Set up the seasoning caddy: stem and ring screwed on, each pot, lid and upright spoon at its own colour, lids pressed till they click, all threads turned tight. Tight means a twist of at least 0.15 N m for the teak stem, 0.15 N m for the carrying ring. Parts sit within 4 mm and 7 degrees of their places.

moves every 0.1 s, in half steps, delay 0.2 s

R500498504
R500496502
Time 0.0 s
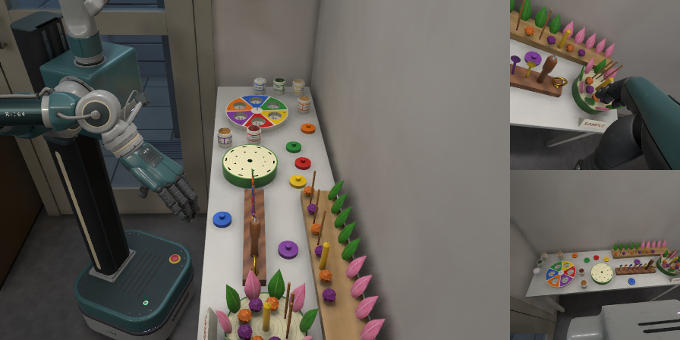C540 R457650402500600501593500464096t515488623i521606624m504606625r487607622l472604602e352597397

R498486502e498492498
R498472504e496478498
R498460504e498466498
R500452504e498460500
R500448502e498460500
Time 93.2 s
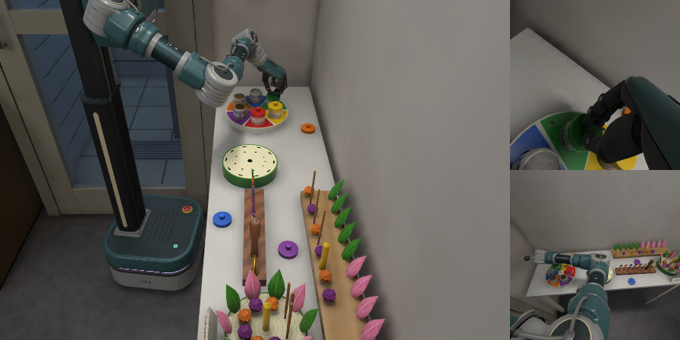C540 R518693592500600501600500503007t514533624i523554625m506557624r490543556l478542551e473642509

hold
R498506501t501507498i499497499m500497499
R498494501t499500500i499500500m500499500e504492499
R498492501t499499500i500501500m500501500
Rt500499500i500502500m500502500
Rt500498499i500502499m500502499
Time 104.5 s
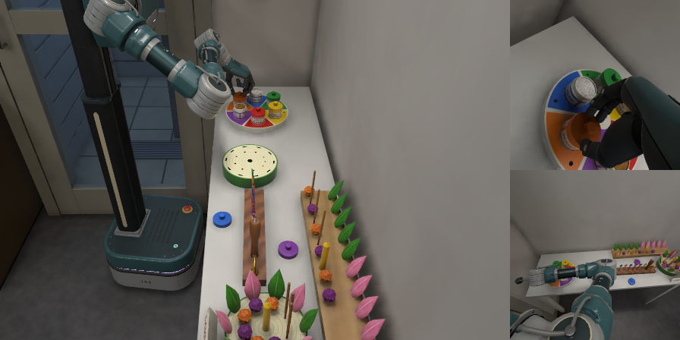C540 R486692590500600500598500520029t515525624i524569625m506569625r490540562l479539558e468646501

R509492434500506500500r500500502l500500501e481480436
R510490413500510500500r500500502e469476418
R512488399500510500500e458468407
R512486393500510500500e448462404
R512486391498510499500e442458406
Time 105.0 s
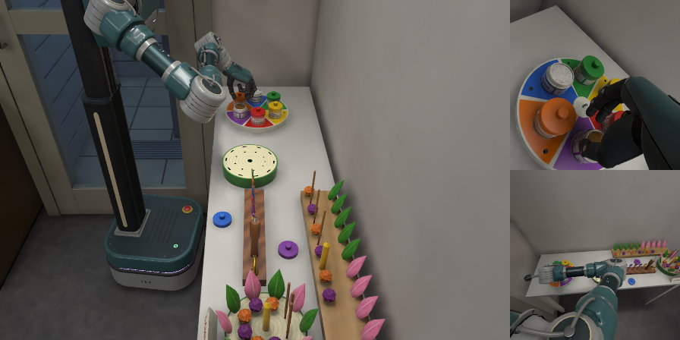C540 R488690573500600501599500514029t515524625i524569625m506569625r490540566l479539560e462640483

R510486391498512499500e433456408
R507486390500512500500e423454413
R505484389500510500500e417450420
R502484390500510500500e412448429
R498484391500512500500e409446439
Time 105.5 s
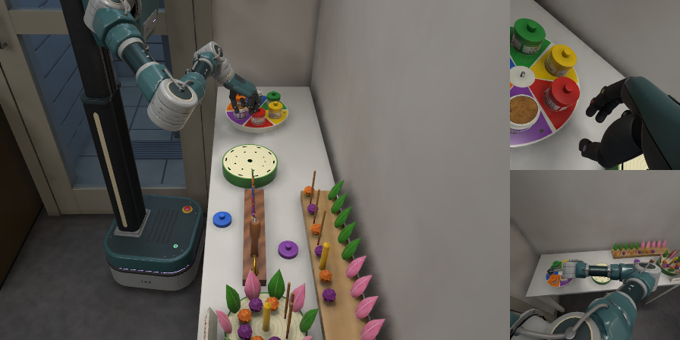C540 R492686543500600501600500504029t515524624i524569625m506569625r490540566l479539560e444628459

R494486390498512499500
R494486390498512499500
R490486389499510502500
R486484388499510502500
R484484389500512500500
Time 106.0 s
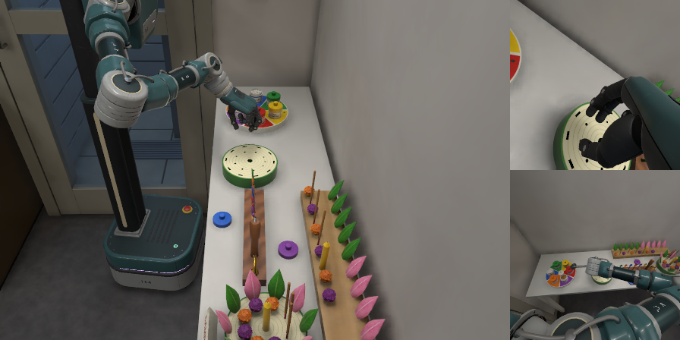C540 R492683516500600500600500495029t515524625i524569625m506569625r490540566l479539560e424618448

R481486393500512500500
R477486391498512499500
R475484393498510499500
R473486392500510500500
R471490392500512500500
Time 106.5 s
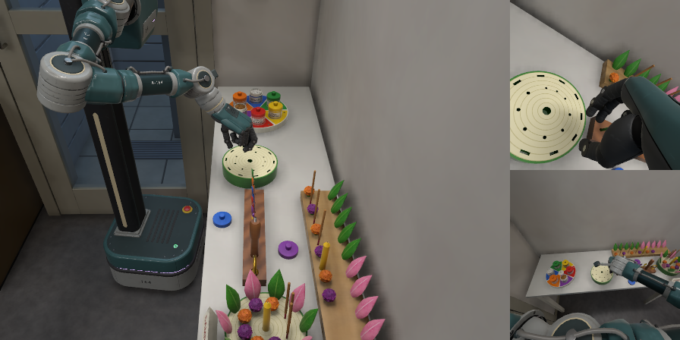C540 R488679486500600500599501485029t515524625i524569625m506569625r490540566l479539560e400605443

R470498394500512500500e445474509
R469510398500510500500e455482510
R473540413498510499500
R478568433498510499500
R489582466500508500500
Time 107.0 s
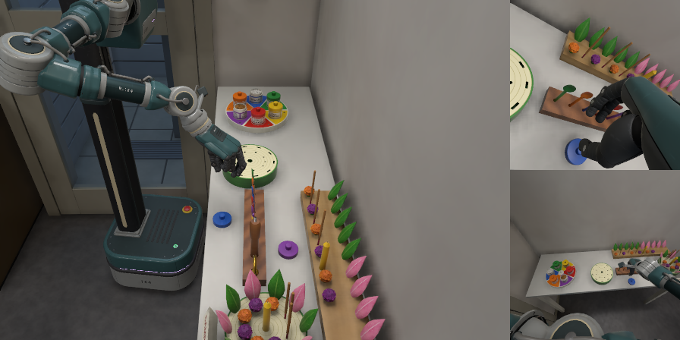C540 R481679455500600501597500474029t515524624i524569625m506569625r490540566l479539560e383596445

R496582491500508500500
R499566504
R501544504
R499522502
hold
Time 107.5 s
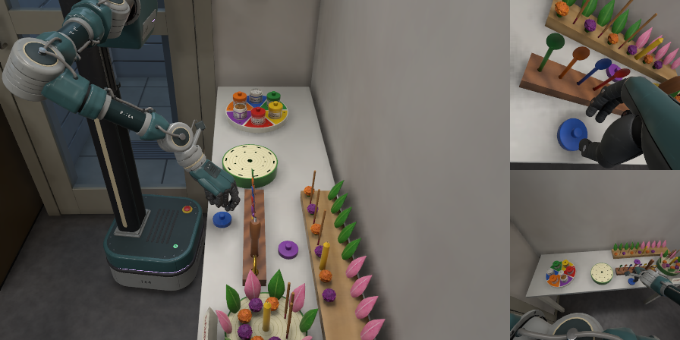C540 R479697448500600501595501468029t515524625i524569625m506569625r490540566l479539560e389600444

hold
hold
hold
R499512502t500503500i499498500m500498500
R502524501t500505500i499496500m500496500
R499528502t500505500i500496500
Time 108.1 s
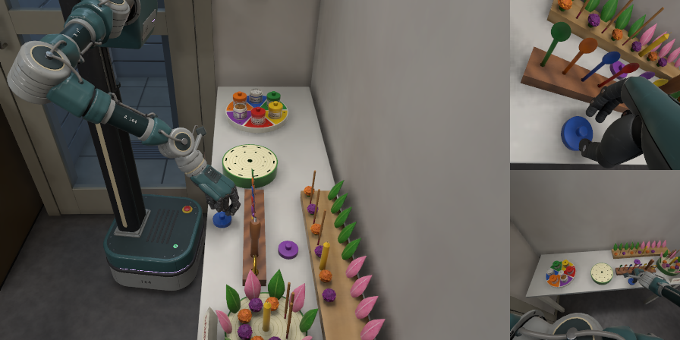C540 R479700448500600501595500468029t515524625i524569625m506569625r490540566l479539560e391601443

R499524504t500505500i500496500m500496500
R498514501t500504500i500496500m500496500
Rt500504500i500496500m500496500
Rt500505500i500495500m500496500
R499498504t500505500i500495500m500496500
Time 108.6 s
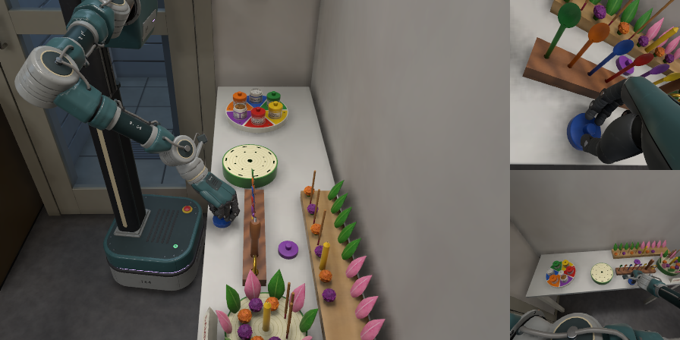C540 R479706448500600501595500468017t515531625i524563625m506564625r490540566l479539560e394603443

Rt500505500i500495500m500496500
Rt500500499i500500499m500496500
Rt500505498i499498499m500499499
Rt501511496i499496498m500498498r500501498l500500498
R498492501t501513496i499495499m500497498r500500497l501500497
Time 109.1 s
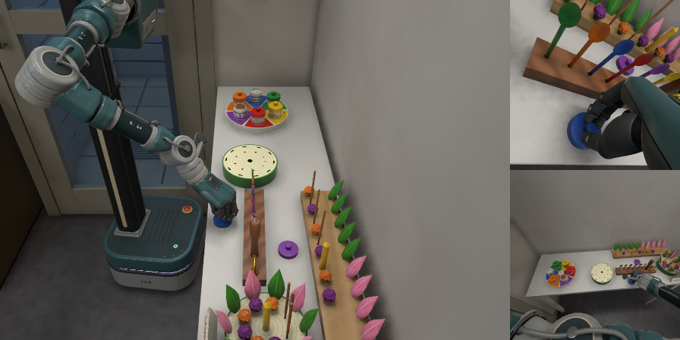C540 R479706448500600501595500468010t515534625i524559625m506558626r490540566l479539560e394603443

R498482501t501511497r500500497
R499470502t501509497i499494498r500500497l501501497
R499462504m500495498r500500497
R498464501t501509497r500500497l500500498
R499474502t501510497r500500497l500500498
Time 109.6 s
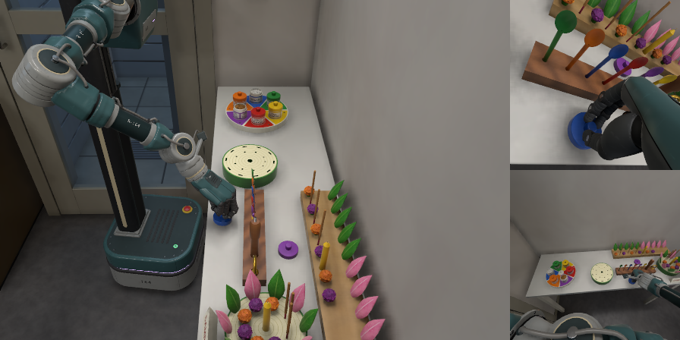C540 R479702448500600501595500468007t515537624i524559625m506559625r490540562l479540556e391601443

R499486502t501511497l500500498
Rr500501497l500501498
Rm500495498l500501498
Ri499494498
R497496503t501512496r500501499l500501499
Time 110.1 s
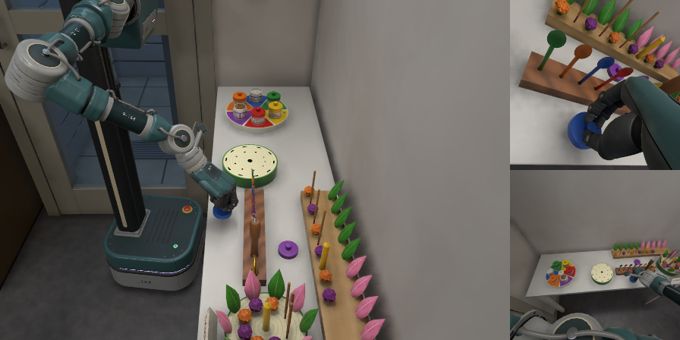C540 R479698448500600501595500468007t515536624i524558625m506559625r490540558l479540553e390600444

R497478503l500501499
R499456504m500494497r499501499
R501432511500498500500
R505420526500494500500
R513434558500492500500
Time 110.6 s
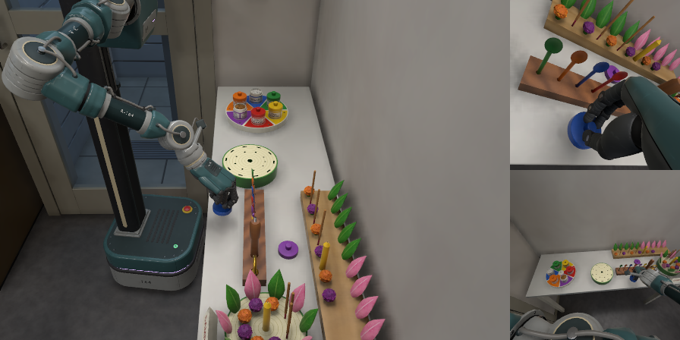C540 R479691448500600500595500468007t515536624i524558625m507559625r490542556l478542551e386597444

R520458589500490500500
R524480607500490500500
R526494612500490500500t501513496i498494498r500501500
R526500613500490500500t501507497i499497499
R524500613500490500500t500505498i499498499m499494497
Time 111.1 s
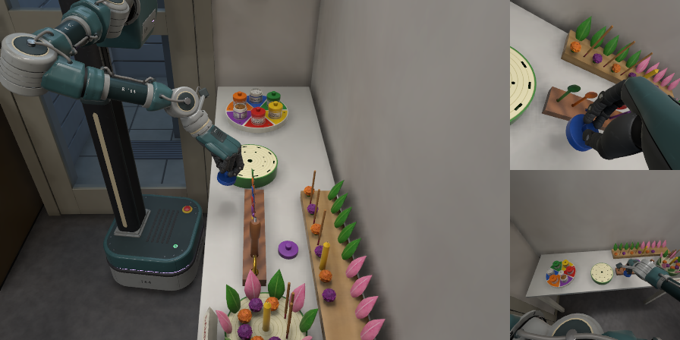C540 R483679465500600500597500475003t516539623i524556624m507559625r490542556l478542551e387598444

R522500612500488500500t500506498i499497499m499493497
R522502612500488500500t500505499i500498500
R522502612500490500500m500494498e588536506
R520500612500490500500
R519498614500490500500t500507498i499498499m500494497
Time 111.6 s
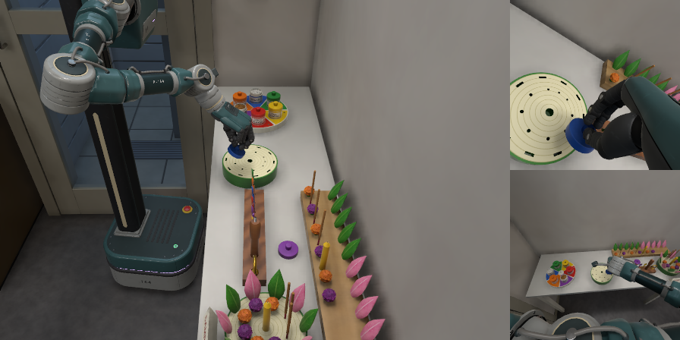C540 R489679494500600500599500485003t516539623i523556625m506559625r490543556l478542551e406608443

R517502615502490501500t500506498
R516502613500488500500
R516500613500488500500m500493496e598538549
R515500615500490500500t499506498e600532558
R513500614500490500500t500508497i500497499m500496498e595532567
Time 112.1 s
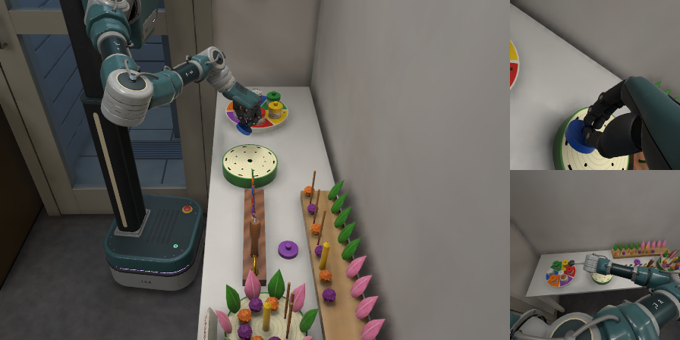C540 R494680527499600500600501496002t516539624i523555624m506558625r490543556l478542551e438622454

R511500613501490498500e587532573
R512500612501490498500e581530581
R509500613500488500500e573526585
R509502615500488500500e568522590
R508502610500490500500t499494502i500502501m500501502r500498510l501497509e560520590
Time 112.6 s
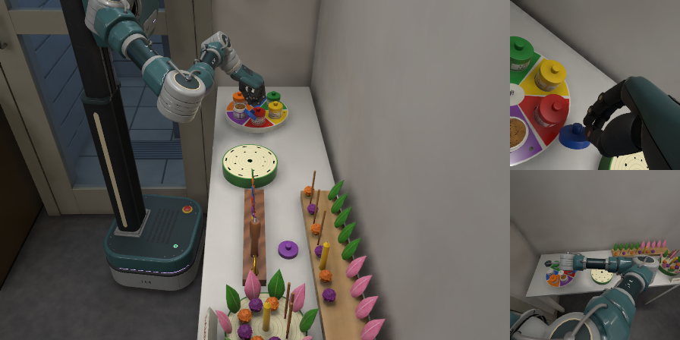C540 R498680554500600500600500504000t516544622i523554624m506555623r490543556l478542551e458628470

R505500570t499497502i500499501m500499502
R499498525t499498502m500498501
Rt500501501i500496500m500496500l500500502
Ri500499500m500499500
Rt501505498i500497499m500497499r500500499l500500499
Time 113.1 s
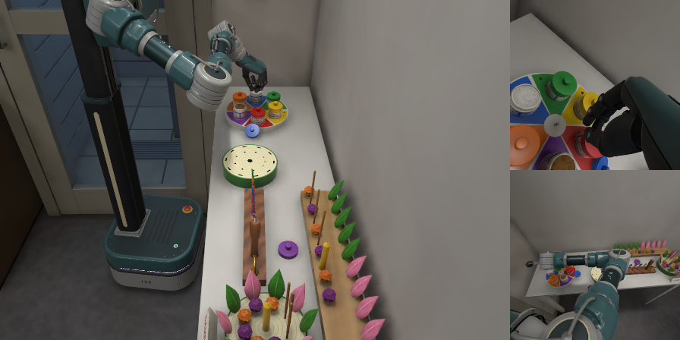C540 R499680575499600500599501511000t515541624i523553625m506554625r490541566l479539560e470633488

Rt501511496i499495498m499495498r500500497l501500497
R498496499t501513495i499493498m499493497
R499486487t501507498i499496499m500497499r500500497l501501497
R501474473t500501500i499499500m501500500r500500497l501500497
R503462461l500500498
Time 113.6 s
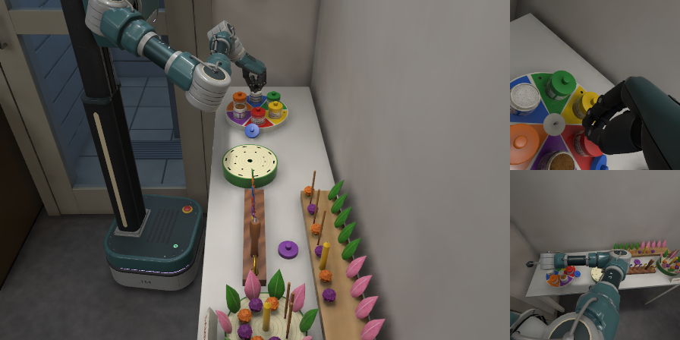C540 R499680574499600500599501511000t515544623i524551625m506551624r490541564l479539557e469632488

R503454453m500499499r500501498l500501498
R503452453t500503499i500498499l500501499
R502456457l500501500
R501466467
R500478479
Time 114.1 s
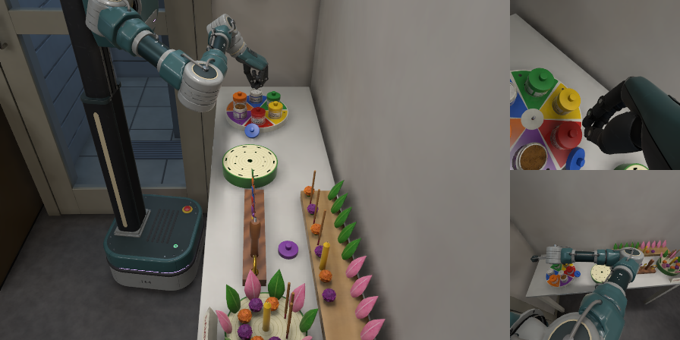C540 R500669562499600500599500511000t515542624i523552625m506551625r490541560l479540554e464625476

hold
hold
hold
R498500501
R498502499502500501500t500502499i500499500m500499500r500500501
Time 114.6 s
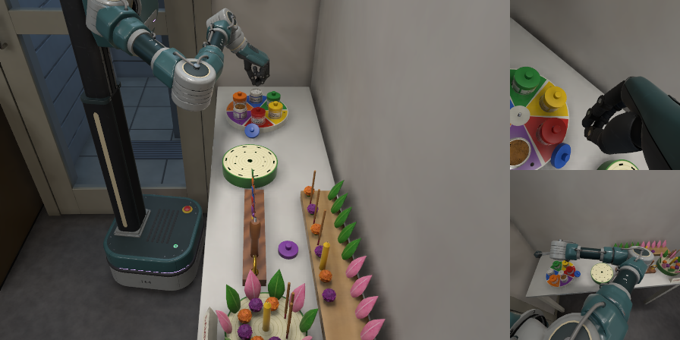C540 R501665558499600500599501511000t515543624i524551625m506552625r490541560l479540555e463623473

R496508491508502500500t500496500i500505500m500505500r500500502l500500502e480500482
R495518482515504498500t500487501i502512501m500513501r500499504l500499504e460506464
R491528473521506498500t500483501i500513500m500517501r500499505
R489536466528508498500t500486500i500513500r500499503l501499503
R490544464534508497500r500500502
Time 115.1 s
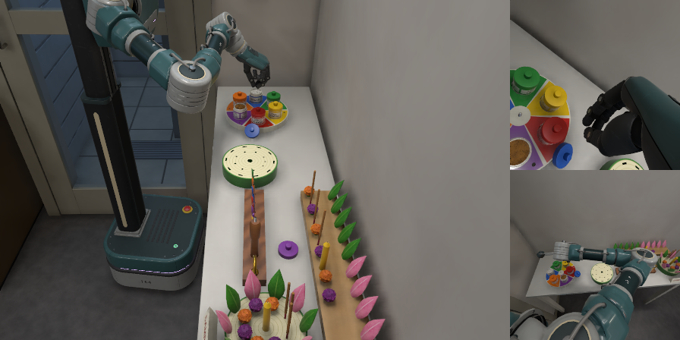C540 R500668556500600508600500509009t515535624i525559626m506560625r490541563l478540557e455624467

R490550464536510498500t500497500r500500501
R491552466536510498500
R492554471537510496500
R493558475535510495500
R491558479532508497500
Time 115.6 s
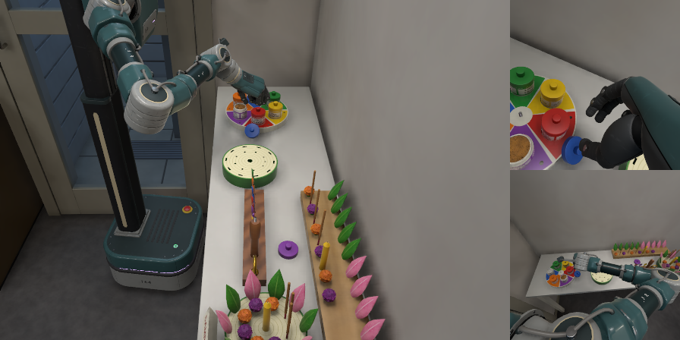C540 R499679548502594535600497501030t515524624i524569625m506569626r490540566l479539559e437629456

R494558484525506499500
R495556490517504499500
R497548495509502498500
R498536499e497512503
R499518502
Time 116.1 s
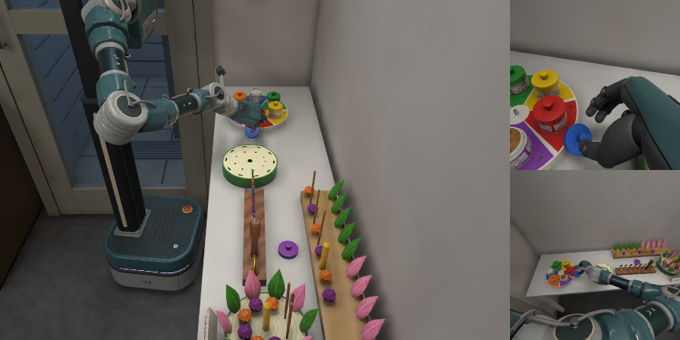C540 R497695543507581558600496493030t515524625i524569625m506569626r490540566l479539559e422635453

hold
hold
R500510508t500503500i500499500m500498500
R501520517t500506500i500495500m500494500
R502524521t500506500
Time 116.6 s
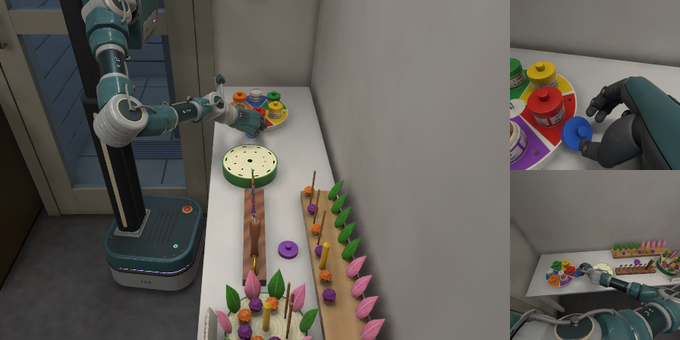C540 R498699543507581559600496493030t515524625i524569625m506569626r490540566l479539559e423636453

R503520518t500505500i500495500m500494500
R501512511t500505500i500495500m500494500
Rt500505500i500495500m500494500
Rt500505500i500495500m500494499
Rt500501500i499495500m500493499
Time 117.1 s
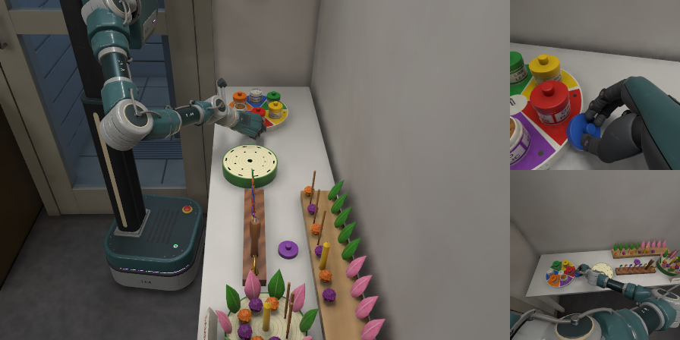C540 R498704546507581559600496493015t515532625i524563625m506561626r490540566l479539559e424641456

Rt500500499i499495500m500499499
hold
Rt500510497i500499499m499497498r500500499
Rt501515497i499498499m499494498r500500497l500500498
R498490501t501514497i499497498
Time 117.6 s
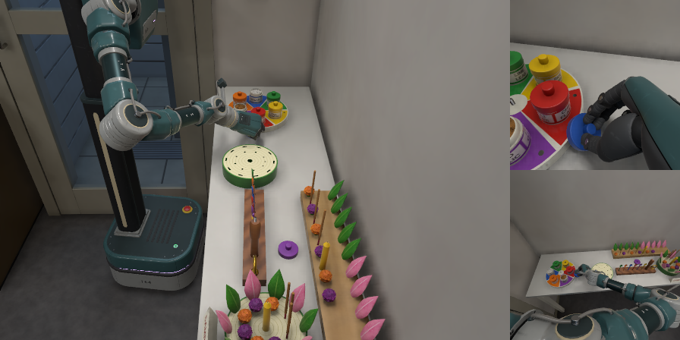C540 R498704546507581559600496493010t515532625i524556626m507558625r490540566l479539559e424641456

R498480499t501511497i499495498m500493497r500500497l501500497
R499466496i499494498r500500497
R498458493r500500497l501501497
R497462495r500500497
R497472497
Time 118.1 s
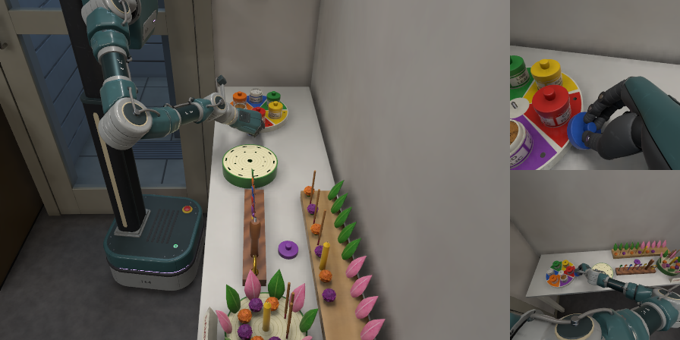C540 R498700546507581559600496493007t515535625i524558625m506558626r490540562l479539556e424639455

R498484501r500501497l500500498
hold
hold
Rr499501498l500501498
R499496502
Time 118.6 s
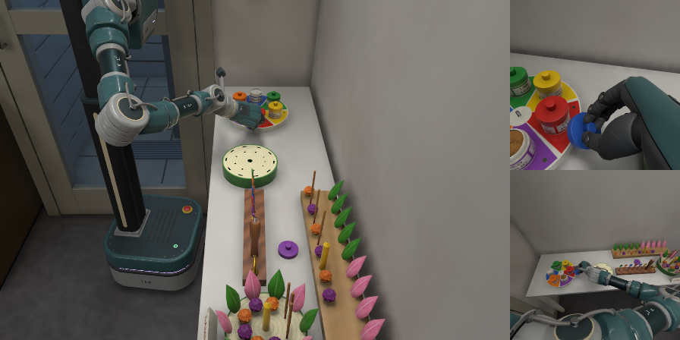C540 R498694545507581559600496493007t515535625i524557625m506557626r490541558l479540553e423635453

R499482502
R499464504t500511497r500502499l500501499
R501448519494500500500
R501442540485496502500e545486509
R505460570477494502500e578508533
R507482593470492502500t501512496e601530560
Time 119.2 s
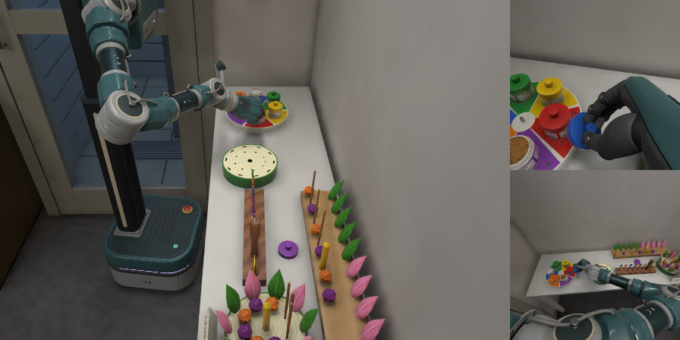C540 R498685547507582556600496493007t515535625i524557625m506557626r490543556l478542551e428632453

R506496604468492501500t501514496i499494498m500492497e612538582
R506500604468492501500t500511496i499495498m500493497
R506502604468492501500t500511497
R506502604468492501500e599514618
R506502604468492501500e591504626
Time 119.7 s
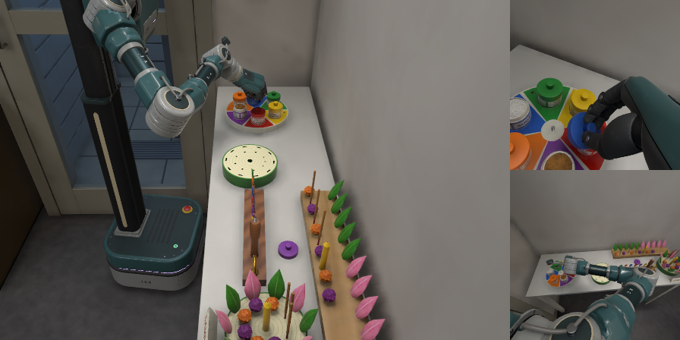C540 R500683571502594533600497502007t515535625i524557625m507558626r490543556l478542551e456641476

R504504601468492501500e578496628
R503506592472492502500
R505506578477494502500
R500516550485496502500
R499522525492498500500
